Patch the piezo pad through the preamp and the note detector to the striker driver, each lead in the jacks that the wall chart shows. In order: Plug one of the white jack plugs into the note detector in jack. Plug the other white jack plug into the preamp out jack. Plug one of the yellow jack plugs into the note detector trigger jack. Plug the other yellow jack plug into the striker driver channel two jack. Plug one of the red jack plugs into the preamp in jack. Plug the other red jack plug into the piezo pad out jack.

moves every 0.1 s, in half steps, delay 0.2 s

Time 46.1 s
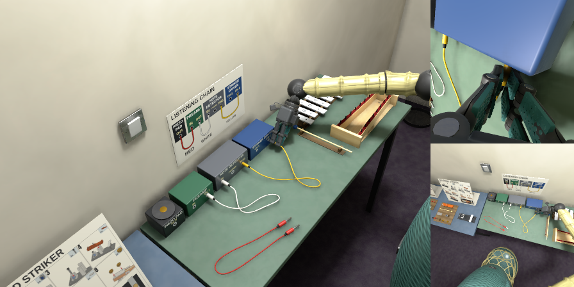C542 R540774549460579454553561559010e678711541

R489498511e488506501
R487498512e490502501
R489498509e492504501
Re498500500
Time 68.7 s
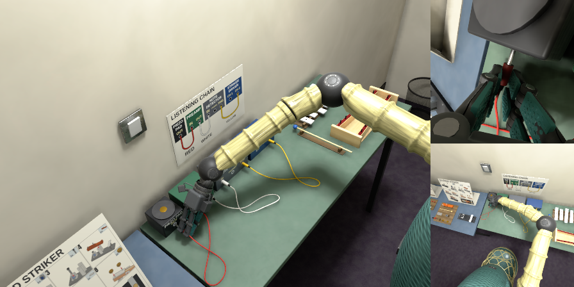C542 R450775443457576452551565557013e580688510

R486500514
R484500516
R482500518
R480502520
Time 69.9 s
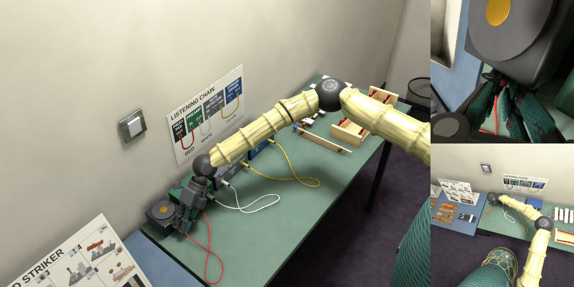C542 R447775446458576451551565557013e579690510

hold
hold
R504500500502500500523
hold
hold
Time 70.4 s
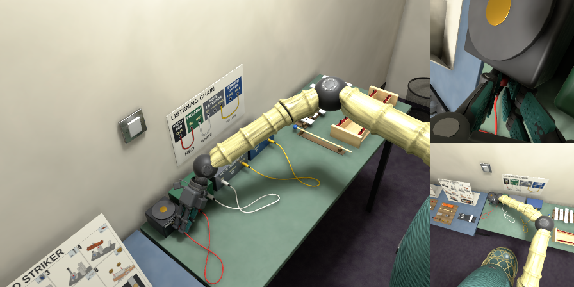C542 R447775446457576451551565557015e579690510

hold
R504494502
R514486500
R529470503
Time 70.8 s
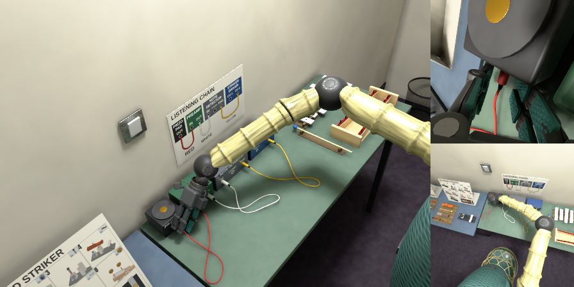C542 R447774446457577452551564557036e579689510

R543454507e539462526
R559436503500500500539e554448532
R574424495
R579416485
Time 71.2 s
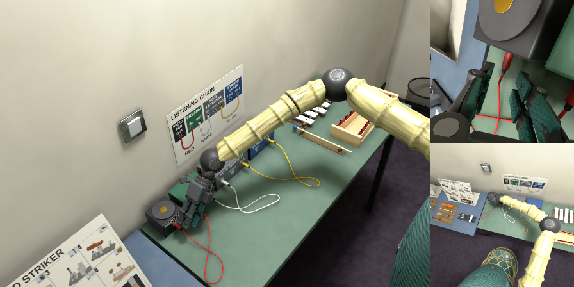C542 R456765447457576452551564557036e587680515

R576422479
R562436479e550446514
R546452482e537464510
R529472489
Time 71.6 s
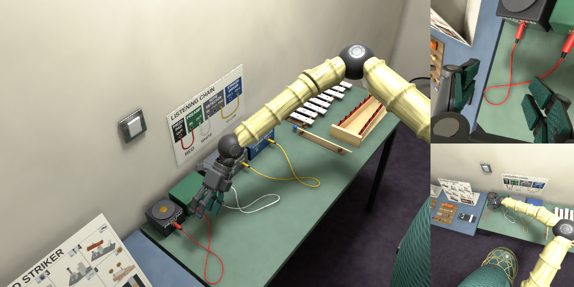C542 R472749444456576453551564557075e600663519

R511486493
hold
hold
hold
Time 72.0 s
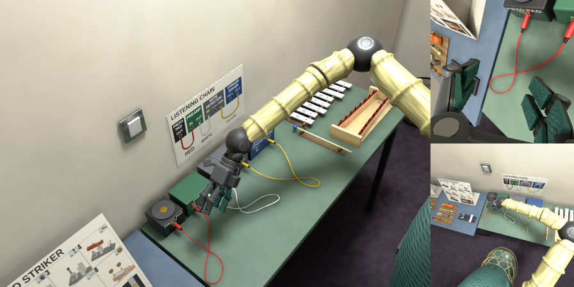C542 R476745442457577452551564557075e603660519

hold
hold
R500500500
hold
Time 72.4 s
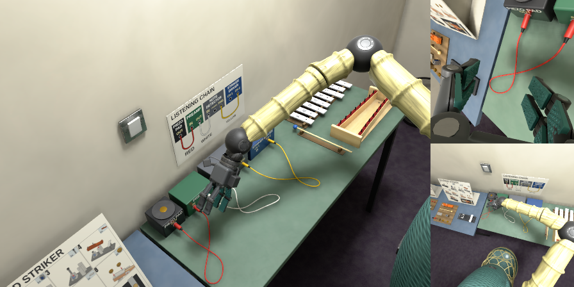C542 R476745442457577452551564557075e603660520

R500498500
hold
hold
hold
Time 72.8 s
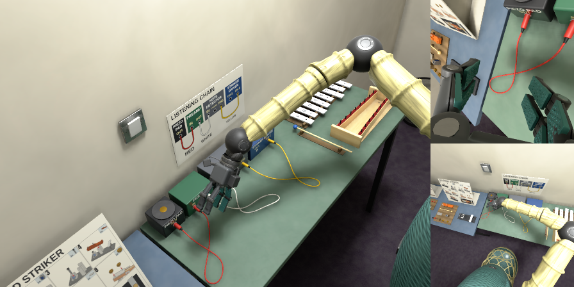C542 R476745442457577452551564557075e603660520

done
